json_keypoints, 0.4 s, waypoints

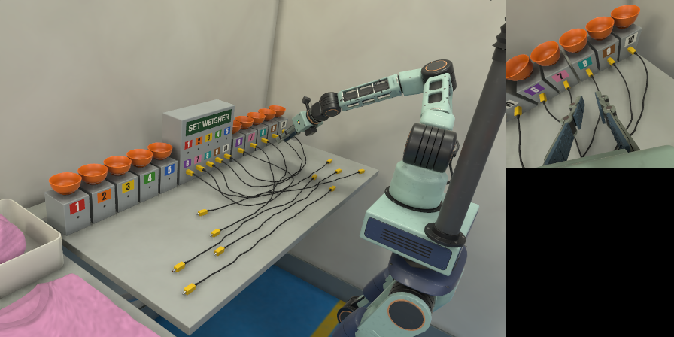R 616 -318 925, 68 -18 -71, -27 -96 -1, 28. Camera -142 1078 1518, 49 -76 -42, -81 -58 11
{"arm": {"points": [534.5, -296.3, 1010.2, 622.6, -295.3, 925.2, 609.4, -341.3, 924.5]}}

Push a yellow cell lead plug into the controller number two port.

{"arm": {"points": [477.8, -301.0, 1011.9, 556.8, -338.3, 926.3, 525.1, -374.1, 925.9]}}
